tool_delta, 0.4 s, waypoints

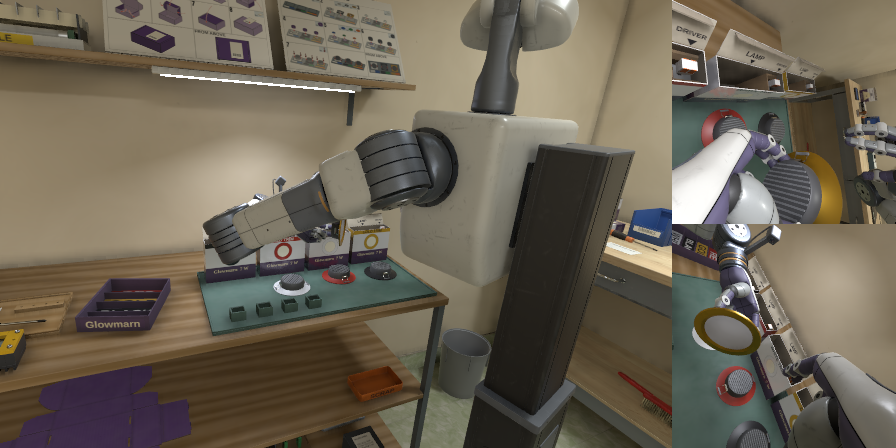R 172 302 1135, 0 100 -1, -90 0 43, 96, tips 15 -12 123, 23 105 124, 6 106 126, -10 40 66, -21 39 59. L 25 355 1075, 98 0 -18, -15 -62 -77, 64, tips 15 -4 125, 24 -83 125, 6 -84 125, -10 -43 56, -22 -42 51. Camera 564, 2 31 95, 100 -7 0

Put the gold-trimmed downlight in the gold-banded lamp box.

R525514489497500496483t500517501i500488501m500488499r500500499l500500500 L500500500500500500485t504456491i498523496m500522494r500500500l500500500
